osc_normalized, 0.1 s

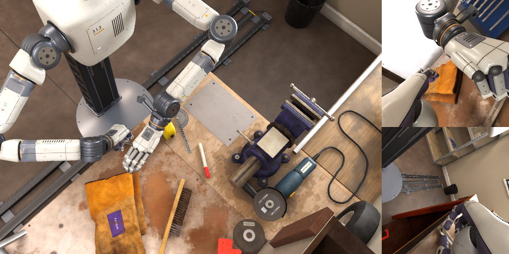R 376 -185 901, 34 22 -91, -50 87 3, 3, tips 18 33 106, 20 58 107, 7 44 63, -10 43 56, -22 42 51. L 475 -189 959, 21 -28 -93, -5 95 -30, 96, tips 15 36 107, 21 -129 107, 4 -130 108, -12 -131 104, -30 -124 84. Base. Camera 843 -421 2329, -22 30 -93, 72 70 5

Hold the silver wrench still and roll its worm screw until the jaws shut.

[0.000, 0.000, 0.006, 0.000, 0.000, 0.000, 0.97, -0.012, -0.019, 0.006, 0.000, 0.019, 0.006, 0.000, 0.000, 0.000, 0.000, 0.000, 0.000, 0.000, 0.000, 0.000, 0.000, 0.002, 0.081, 0.000, 0.000, 0.000, -1.00, 0.000, 0.000, 0.000, 0.000, 0.000, 0.000, 0.000, 0.000, 0.000, 0.000, 0.000, 0.000, 0.000, 0.000, 0.000, 0.000, 0.000, 0.000]
